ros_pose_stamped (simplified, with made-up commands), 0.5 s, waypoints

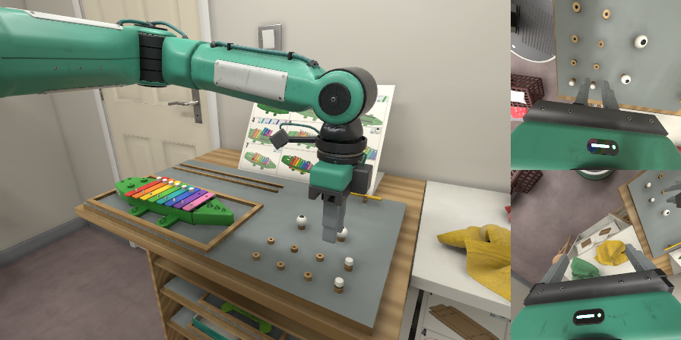R 577 -155 281, 0 0 -100, 10 100 0, 110. L 534 106 81, -1 0 -100, 96 29 0, 23. Base. Camera 197 -109 336, 60 71 -36, 76 -65 -4
right_pose: {position: {x: 0.5770, y: -0.1547, z: 0.2808}, orientation: {x: -0.049, y: -0.999, z: 0.000, w: 0.001}}
right_gripper: {position: 0.1100}
left_pose: {position: {x: 0.5344, y: 0.1059, z: 0.0814}, orientation: {x: -0.596, y: -0.803, z: 0.000, w: 0.004}}
left_gripper: {position: 0.0234}
base: {forward: 0.0000, left: 0.0000, turn_left: 0.000}

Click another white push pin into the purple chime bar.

right_pose: {position: {x: 0.5768, y: -0.1548, z: 0.2812}, orientation: {x: -0.049, y: -0.999, z: 0.000, w: 0.001}}
left_pose: {position: {x: 0.5402, y: 0.0745, z: 0.0642}, orientation: {x: -0.596, y: -0.803, z: 0.001, w: 0.000}}
